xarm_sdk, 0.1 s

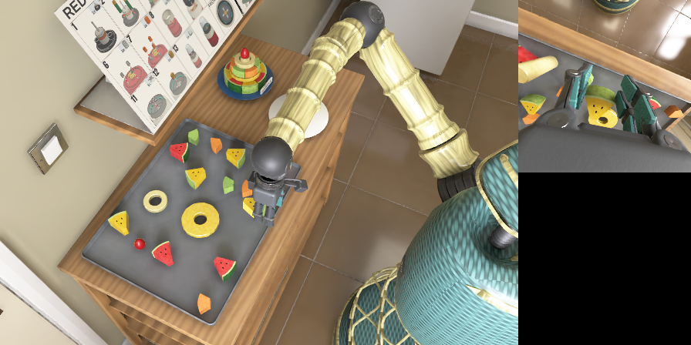R 577 -3 976, 0 -1 -100, 15 99 -1, 51. Camera 481 570 2036, 11 -53 -84, -97 -22 1
arm.set_servo_cartesian([577.3, -2.9, 975.6, -179.4, 0.3, 171.3])
arm.set_gripper_position(388)

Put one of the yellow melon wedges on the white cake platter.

arm.set_servo_cartesian([571.2, -38.5, 1008.5, -179.4, 0.3, 166.3])
arm.set_gripper_position(363)
